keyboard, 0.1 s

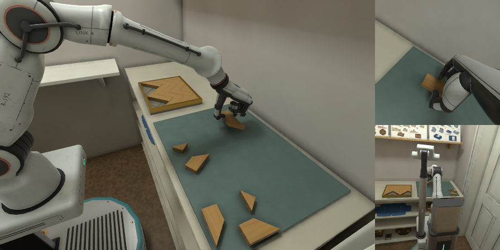R 179 431 610, 0 100 1, 95 0 31, 22, tips 24 37 155, 24 96 157, 9 64 89, -15 60 80, -31 60 73. Base. Camera 1326, 0 61 79, 100 0 0

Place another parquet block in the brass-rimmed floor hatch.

> a11 r4 w17 e2 x15
